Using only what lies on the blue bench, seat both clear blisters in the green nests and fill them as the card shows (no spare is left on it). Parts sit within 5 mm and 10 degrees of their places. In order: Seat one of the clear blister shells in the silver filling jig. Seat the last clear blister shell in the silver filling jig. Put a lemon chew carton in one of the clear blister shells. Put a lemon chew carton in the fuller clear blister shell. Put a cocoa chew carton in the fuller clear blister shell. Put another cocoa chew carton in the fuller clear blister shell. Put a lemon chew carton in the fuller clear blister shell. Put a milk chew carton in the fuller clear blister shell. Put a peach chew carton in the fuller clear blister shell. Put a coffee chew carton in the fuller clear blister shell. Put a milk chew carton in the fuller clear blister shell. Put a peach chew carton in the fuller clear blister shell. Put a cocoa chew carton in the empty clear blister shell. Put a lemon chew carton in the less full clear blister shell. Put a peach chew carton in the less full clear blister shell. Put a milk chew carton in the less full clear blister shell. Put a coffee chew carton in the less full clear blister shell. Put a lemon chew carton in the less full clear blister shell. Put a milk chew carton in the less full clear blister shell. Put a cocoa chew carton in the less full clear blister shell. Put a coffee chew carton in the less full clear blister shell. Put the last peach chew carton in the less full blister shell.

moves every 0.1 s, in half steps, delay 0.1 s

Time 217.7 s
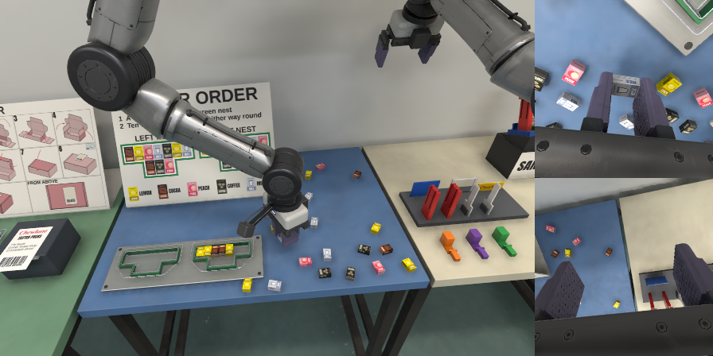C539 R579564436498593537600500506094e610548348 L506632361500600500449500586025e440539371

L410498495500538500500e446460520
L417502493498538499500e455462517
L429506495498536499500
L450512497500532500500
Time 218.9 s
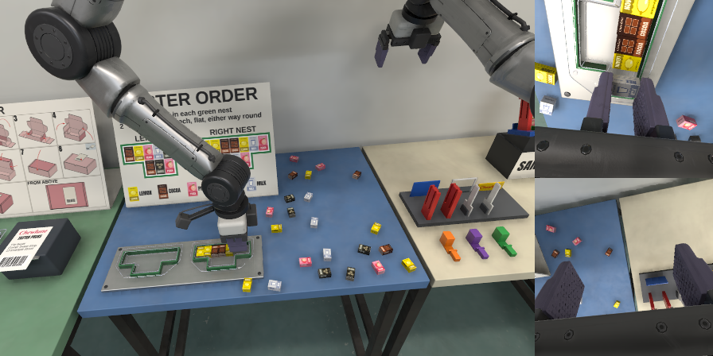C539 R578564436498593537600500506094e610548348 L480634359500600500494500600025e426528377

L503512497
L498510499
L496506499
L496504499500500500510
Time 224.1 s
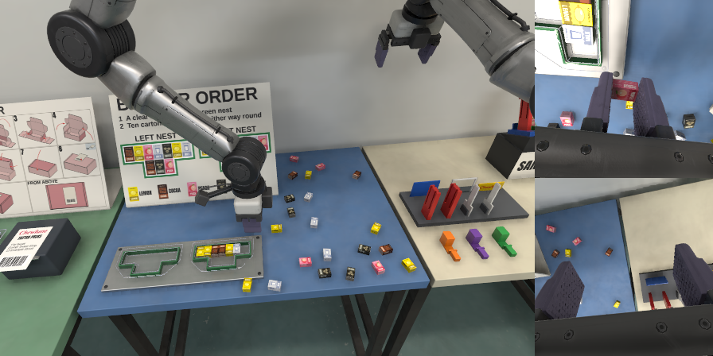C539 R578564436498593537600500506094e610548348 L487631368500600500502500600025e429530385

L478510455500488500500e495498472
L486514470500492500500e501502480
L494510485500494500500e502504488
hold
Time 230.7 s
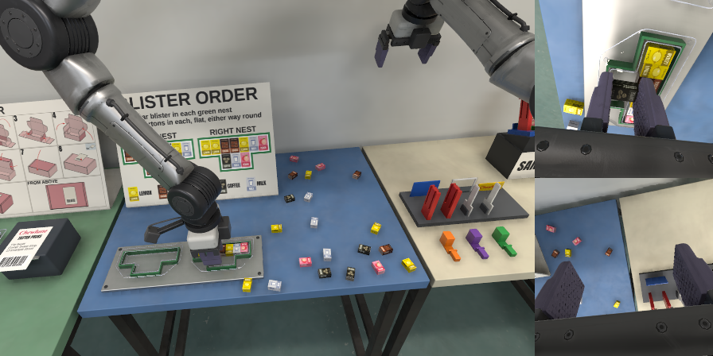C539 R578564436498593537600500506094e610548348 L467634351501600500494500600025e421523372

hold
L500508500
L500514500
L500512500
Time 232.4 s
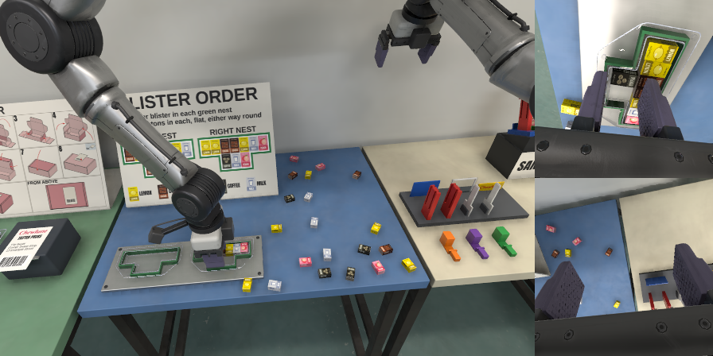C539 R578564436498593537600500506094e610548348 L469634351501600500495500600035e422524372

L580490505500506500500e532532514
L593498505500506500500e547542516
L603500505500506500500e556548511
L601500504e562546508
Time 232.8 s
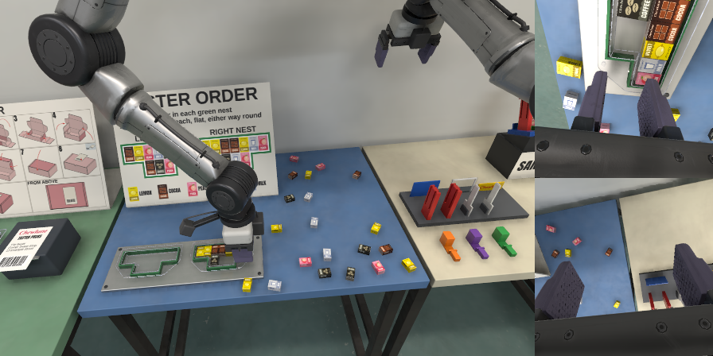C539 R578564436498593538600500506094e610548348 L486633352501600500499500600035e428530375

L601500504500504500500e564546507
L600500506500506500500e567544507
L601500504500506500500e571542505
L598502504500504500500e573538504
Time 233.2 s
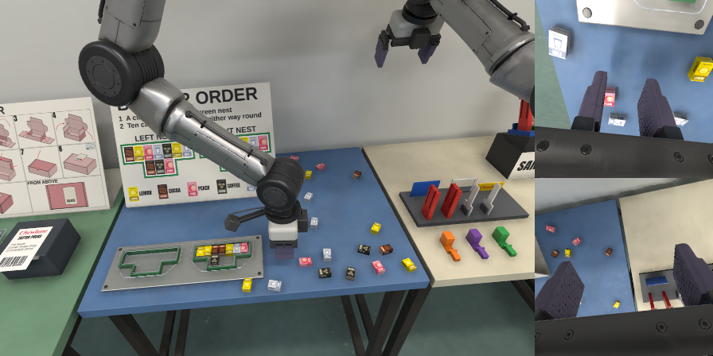C539 R579564436498593537600500506094e610548348 L508632354500600500503500600035e441540376

L590506505500504500500e571534502
L574512505500506500500e564528502
L553516503e551520501
L534516503500504500500
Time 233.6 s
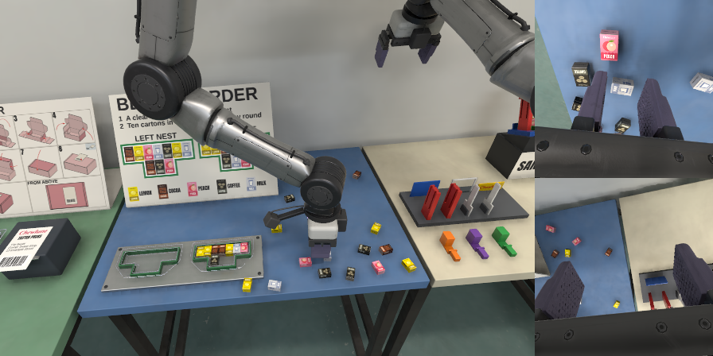C539 R579564436498593537600500506094e610548348 L525634354500600500506500600035e456547377

L516508500
L506502500
hold
hold
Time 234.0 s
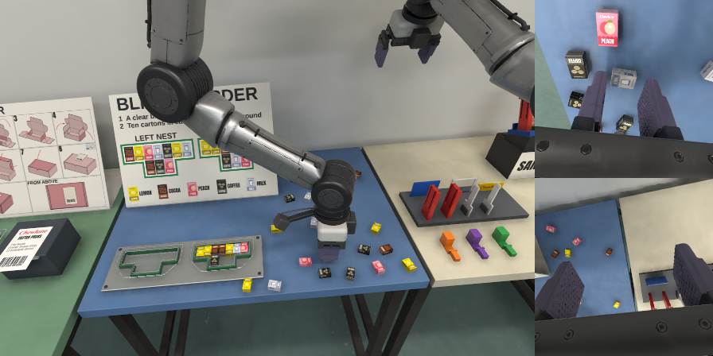C539 R578564436498593537600500506094e610548348 L529636355500600500508500600035e461549377

L500512500500502500500
L498522499500504500500
L500524497
L500518500
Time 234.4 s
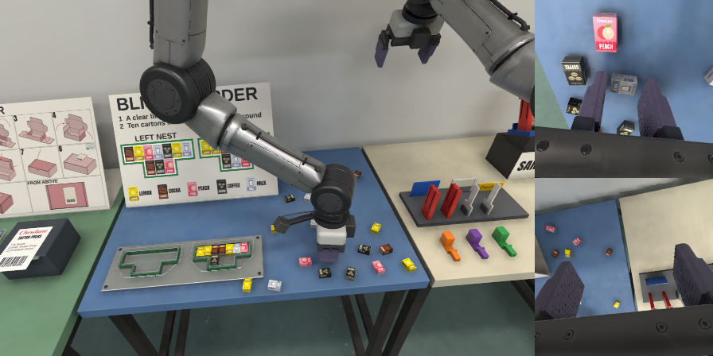C539 R579564436498593537600500506094e610548348 L529639354500600500509500600035e462549377

L500508500
hold
hold
L500500500500500500486
hold
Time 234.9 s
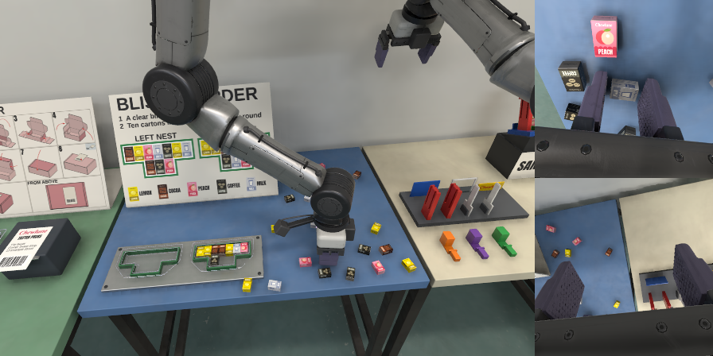C539 R578564436498593537600500506094e610548348 L529641354500600500509500600035e464550377

hold
hold
hold
hold
L500492500500500500495
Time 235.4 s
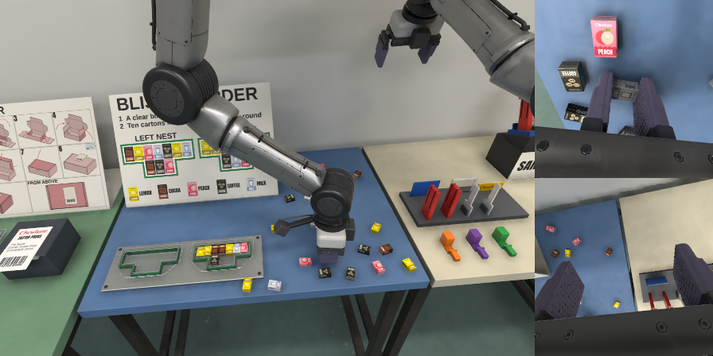C539 R578564436498593537600500506094e610548348 L529641354500600500509500600025e464550377

L500478500
L487466500500498500500
L470464498500496500500
L449470496500494500500
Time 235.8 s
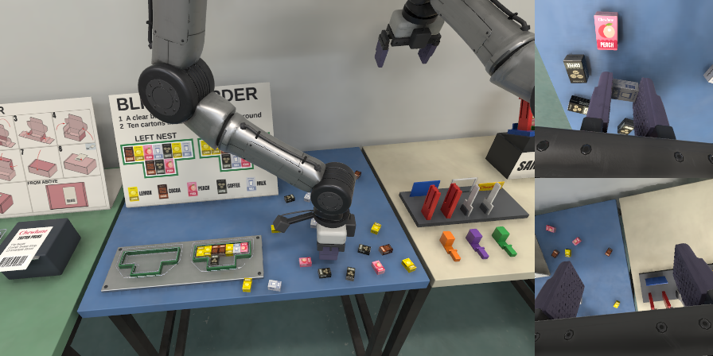C539 R579564436498593537600500506094e610548348 L528636354501600500509500600025e461549377

L427478496500494500500e435472503
L412486496500494500500e426466503
L402494496500494500500e426462498
L400500494500494500500e427458493
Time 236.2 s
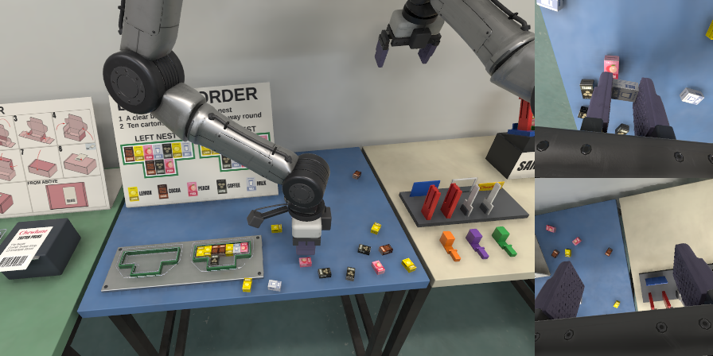C539 R579564436498593537600500506094e610548348 L514631354500600500505500600025e447543377

L397500495500494500500e431456492
L399500496500492500500e436454493
L397500495500492500500e440452491
L405502495500494500500e448456490
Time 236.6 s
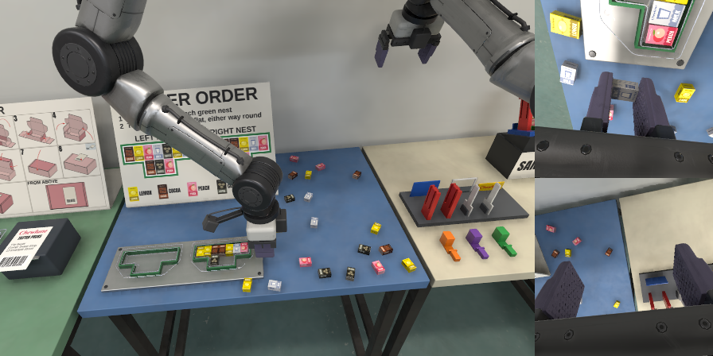C539 R578564436498593537600500506094e610548348 L492631352500600500499500600025e432534375

L417504496500494500500e458462491
L436508496500494500500e472474492
L456514497
L474512499500498500500
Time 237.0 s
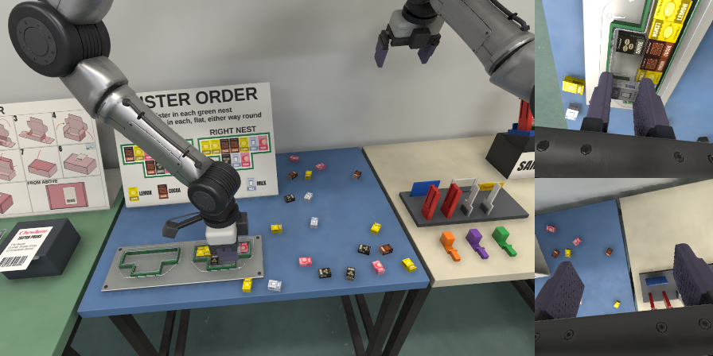C539 R578564436498593537600500506094e610548348 L474632351501600500495500600025e423526374

L489506501
hold
hold
hold
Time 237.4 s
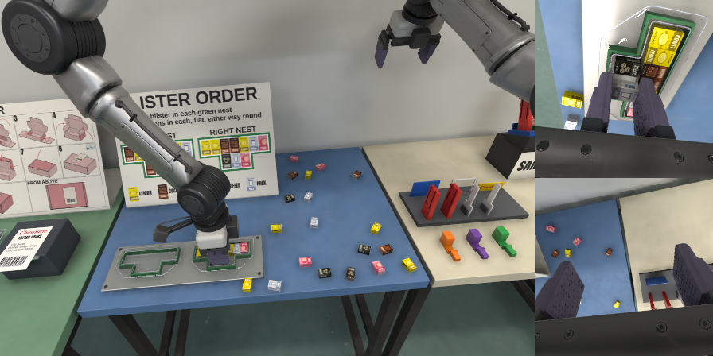C539 R579564436498593537600500506094e610548348 L471634351501600500494500600025e422525373

hold
L503506500
L503512500
L501514498
L498510499
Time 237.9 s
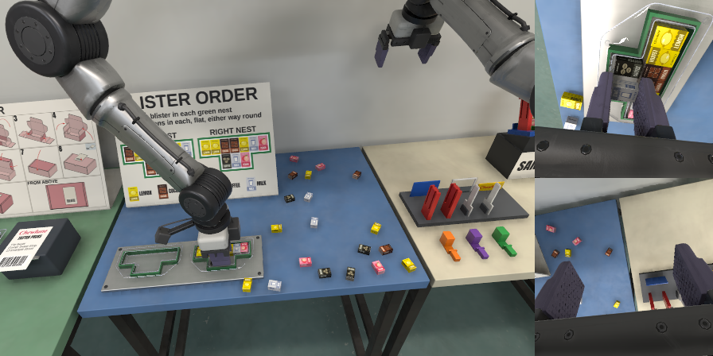C539 R578564436498593537600500506094e610548348 L471635351501600500494500600025e423526373

L496506502
L495504503500500500510
hold
L499502502
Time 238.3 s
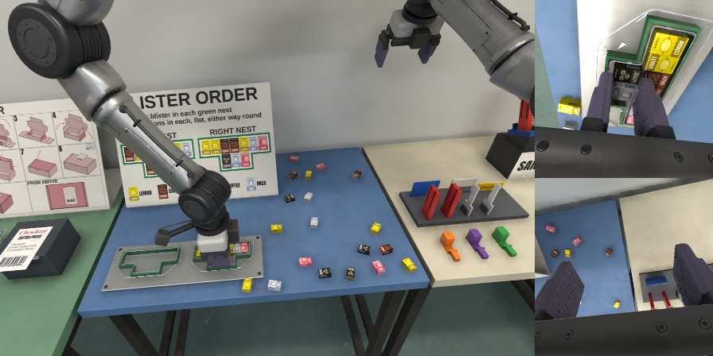C539 R579564436498593537600500506094e610548348 L471637351501600500494500600025e424526373

hold
hold
hold
L502498501
L508492499500498500500
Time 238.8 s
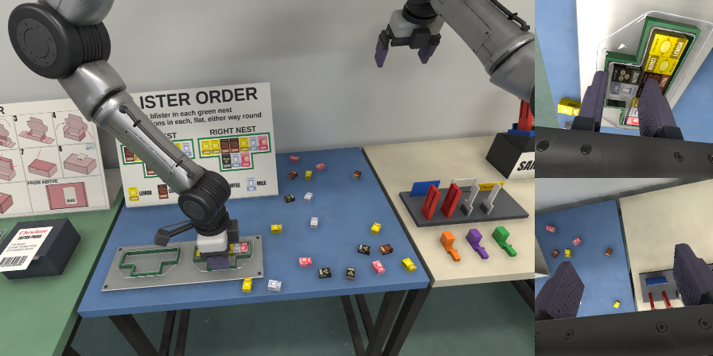C539 R578564436498593537600500506094e610548348 L470637351501600500494500600035e424526373

L520484498500496500500
L542480496500494500500
L568482494500494500500
L593490492500494500500e543538499
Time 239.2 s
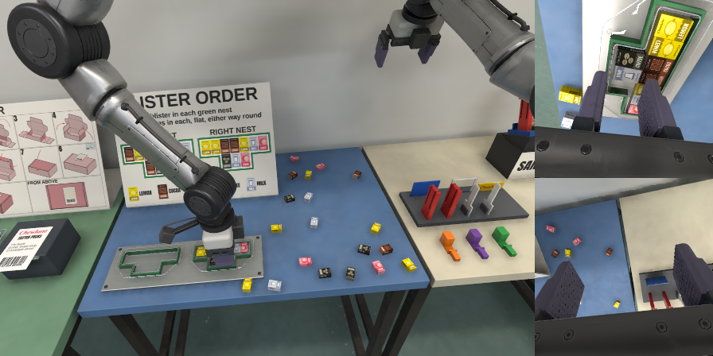C539 R578564436498593537600500506094e610548348 L475634351501600500491500600035e424527373

L608496489500494500500e558550499
L616500493500492500500e568552494
L616500490500492500500e573550491
L614500492500494500500e577548489
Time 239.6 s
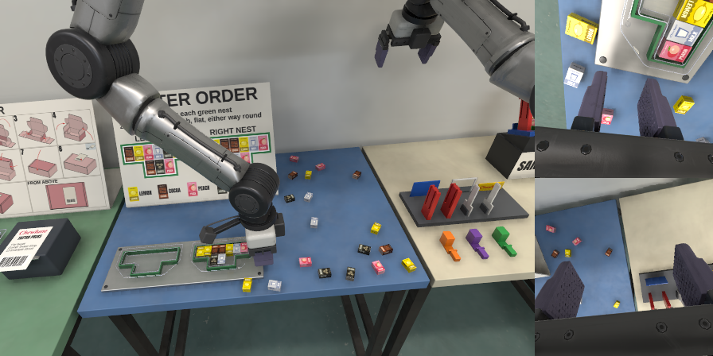C539 R579564436498593537600500506094e610548348 L496633350501600500486500599035e435536372

L617500491500494500500e583546489
L614500492500494500500e587542487
L616500490500492500500e591538485
L616500493500492500500
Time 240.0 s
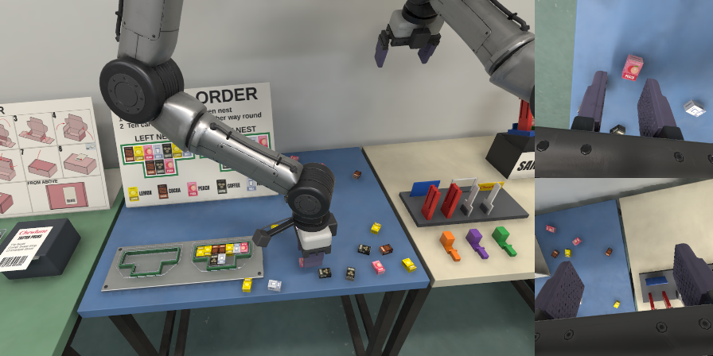C539 R578564436498593537600500506094e610548348 L521633348501600500482500598035e453546369

L614500492500494500500
L601506491500494500500
L583512494500494500500
L559514498500494500500
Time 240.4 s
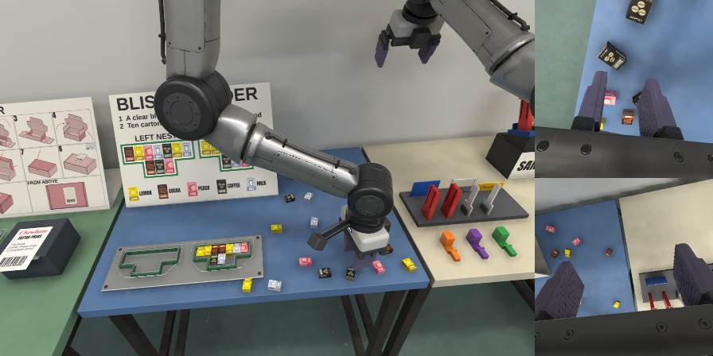C539 R579564436498593537600500506094e610548348 L545633346500600500476500597035e473552365

L538514498e544504498
L518510497500498500500e524502502
hold
hold
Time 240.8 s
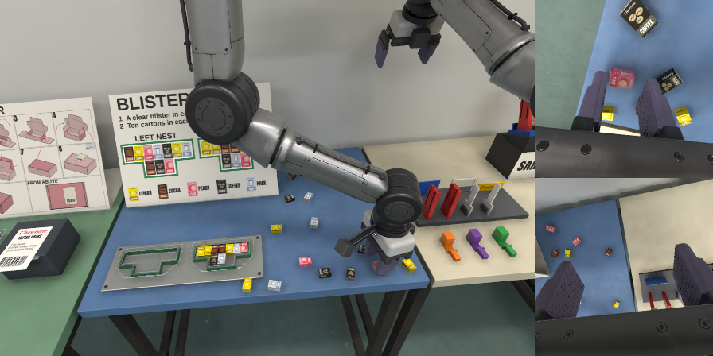C539 R579564436498593537600500506094e610548348 L554636346500600500474500596035e483553364

hold
L501512498500498500500
L501522496500496500500
L501522496
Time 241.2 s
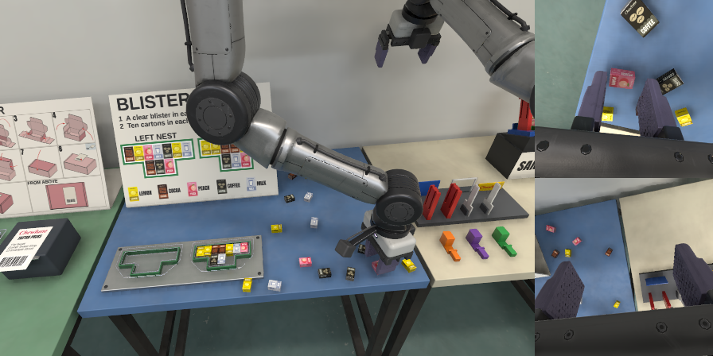C539 R578564436498593537600500506094e610548348 L554637346500600500473500596035e484553364

L498516499
L499510502
hold
hold
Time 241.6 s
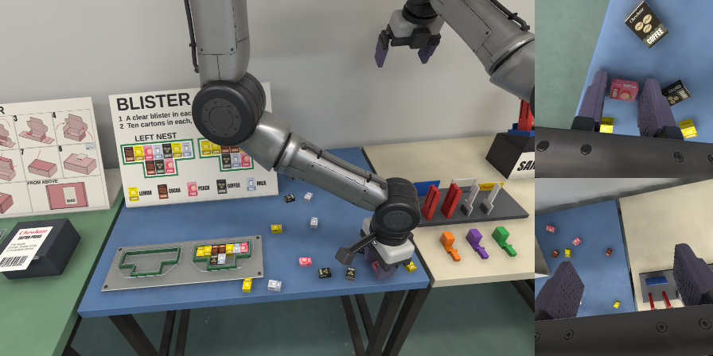C539 R578564436498593537600500506094e610548348 L554641345500600500472500596035e486553363

L500498500500500500486
hold
hold
hold
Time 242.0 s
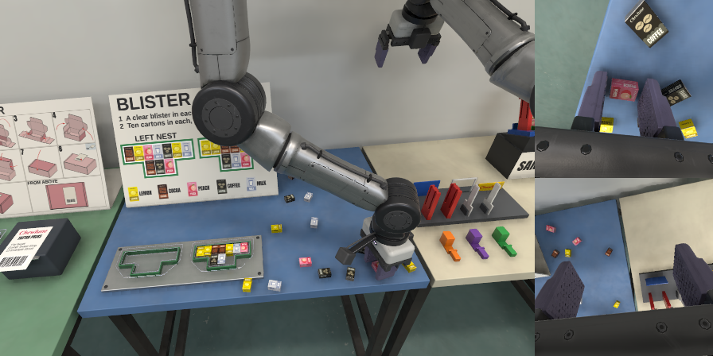C539 R578564436498593537600500506094e610548348 L554640345500600500472500596035e486553363

hold
hold
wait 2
L500498500500500500495
L500486500
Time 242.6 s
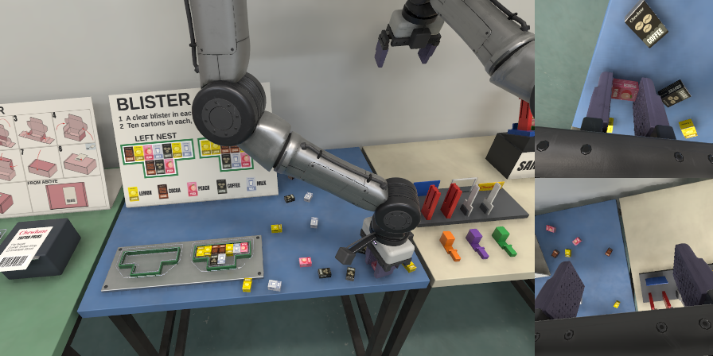C539 R578564436498593537600500506094e610548348 L554641345500600500472500596025e486553363

L497472500500502500500
L480464502500504500500
L461466503500506500500
L435474506500506500500e431492517
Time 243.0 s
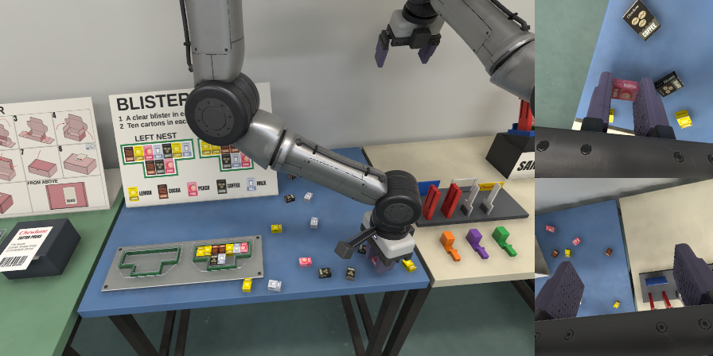C539 R579564436498593537600500506094e610548348 L553635345500600500473500596025e481553364

L417482506500506500500e418486520
L404490508500506500500e412480517
L400498507500506500500e413476516
L399502509500508500500e416472516
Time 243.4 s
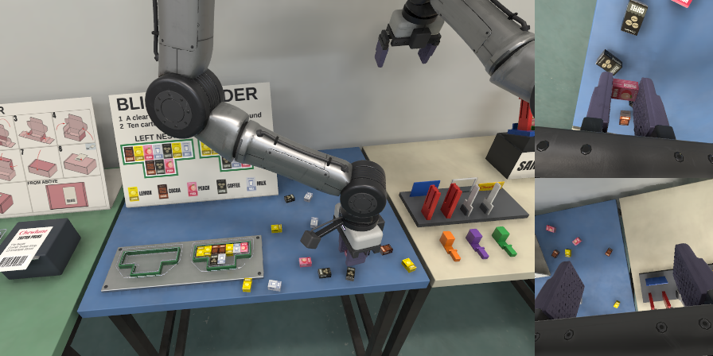C539 R579564436498593537600500506094e610548348 L536631347500600500477500597025e465550367

L399500509500508500500e419468515
L399500509500506500500e420464514
L399500509500506500500e424462512
L399500509500508500500e429458513
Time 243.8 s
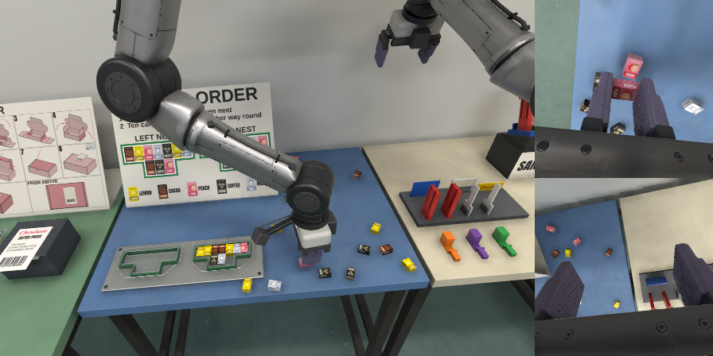C539 R578564436498593537600500506094e610548348 L515631348500600500482500598025e448543370

L399500509500508500500e433456511
L399502509500506500500e437454510
L401502508500506500500e441454508
L410502508500508500500e451460506
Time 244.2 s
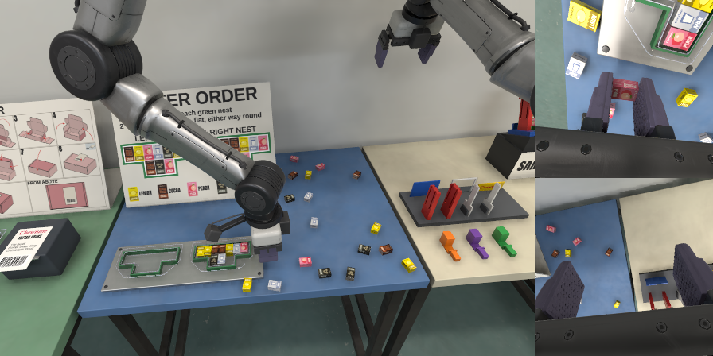C539 R579564436498593537600500506094e610548348 L493631350500600500488500599025e433534372

L424506506500506500500e462468505
L446510505500506500500
L466514503
L485510503
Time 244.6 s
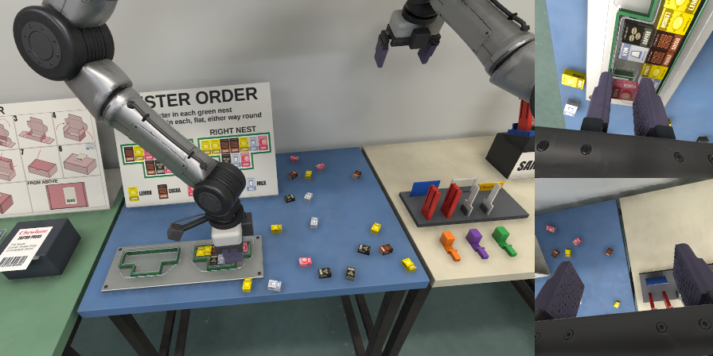C539 R578564436498593537600500506094e610548348 L478632351501600500492500600025e425527373

hold
L500500500
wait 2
L501506498500502500500
L501512498
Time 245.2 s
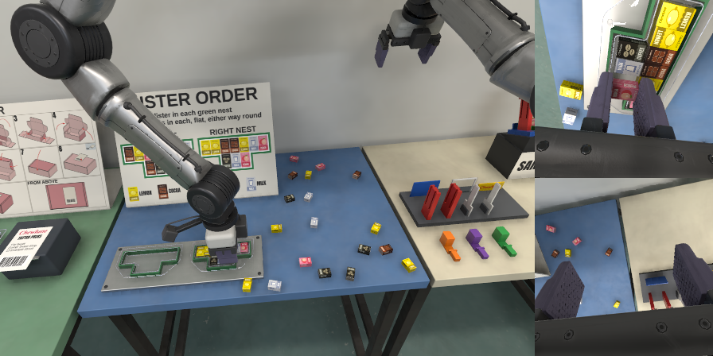C539 R578564436498593537600500506094e610548348 L475634351500600500493500600025e424527373

L501512498
L500510500
L497508503
L497504503500500500510
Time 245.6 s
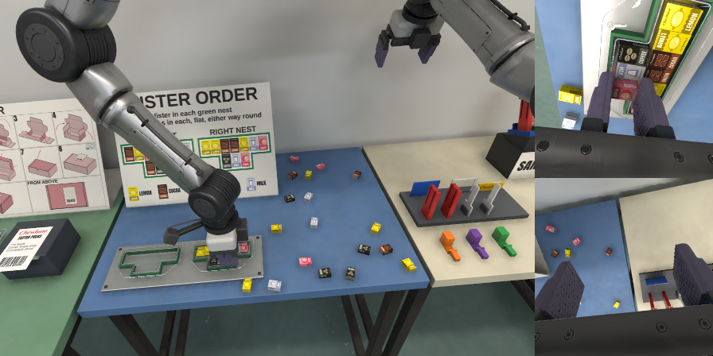C539 R579564436498593537600500506094e610548348 L475636351501600500494500600025e426528373

L497502503
hold
hold
hold
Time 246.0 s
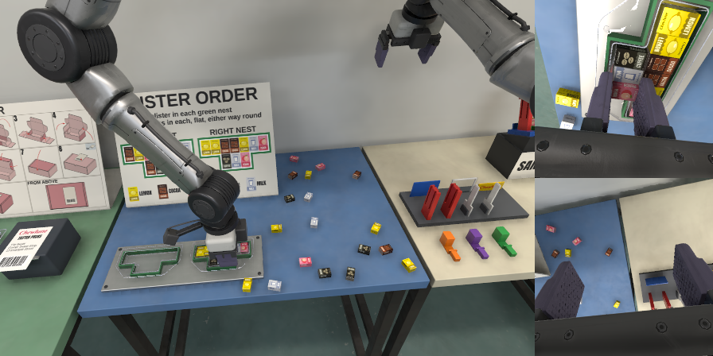C539 R578564436498593537600500506094e610548348 L475637352501600500494500600026e426528373

hold
L503498500
L508492499500508500500
L518484500500520500497
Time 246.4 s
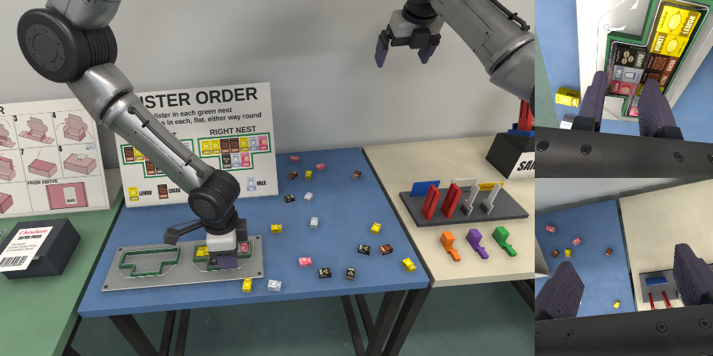C539 R578564436498593537600500506094e610548348 L475636352501600500494500600035e426528373

L539480504500530500500
L560482503500536500500
L584490506500538500500e547536532
L598496504500540500500e564546536
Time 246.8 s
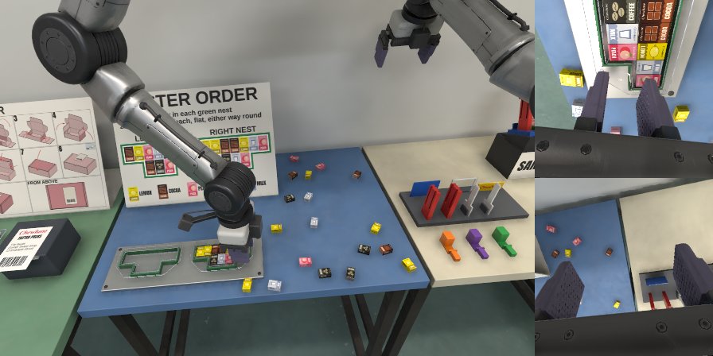C539 R578564436498593537600500506094e610548348 L482633352501600500514500599032e428530377

L604500507500540500500e574550533
L604500504500540500500e579548530
L603500505500540500500
L606500508500540500500
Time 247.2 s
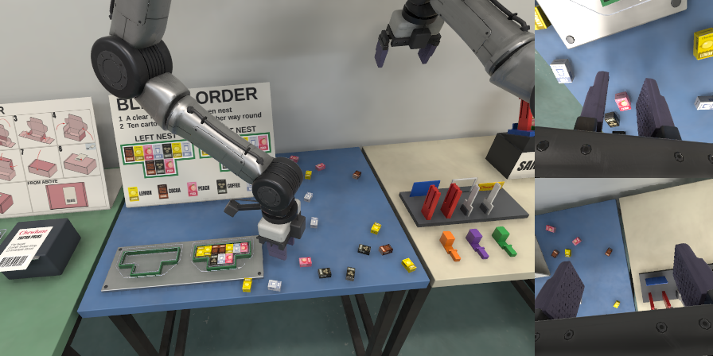C539 R578564436498593537600500506094e610548348 L506632354501600500545500589032e443540384

L604500507499538502500
L604500507499538502500
L604500507500540500500e600526527
L604500504500540500500e596522513
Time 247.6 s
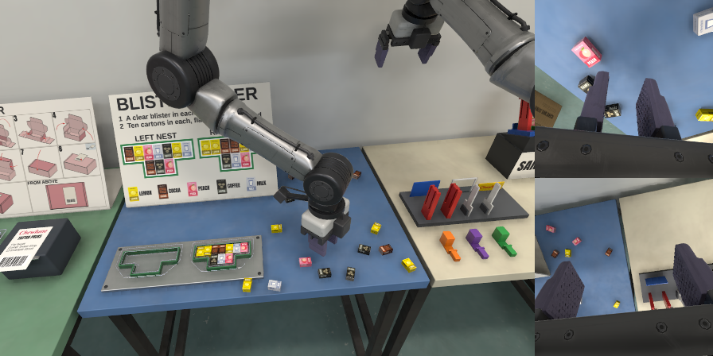C539 R578564436498593537600500506094e610548348 L529632355500600499569500572032e462548389

L605500505500538500500e589518497
L601500504500538500500e592512496
L590506505500540500500
L577512508500538500500
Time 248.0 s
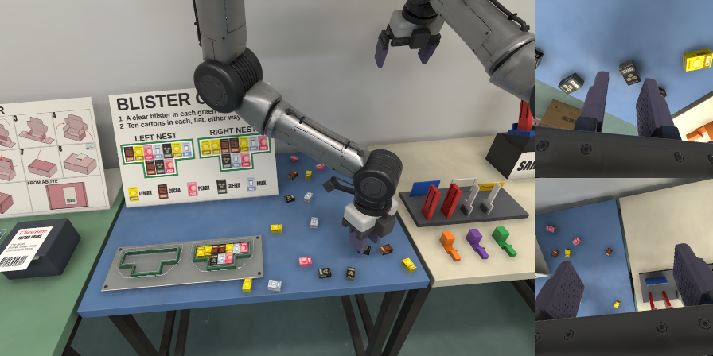C539 R578564436498593537600500506094e610548348 L550633356500600499587500549032e482552391

L557516504500532500500e559500495
L536514501500524500500e533502483
L514510499500514500500e513502485
hold
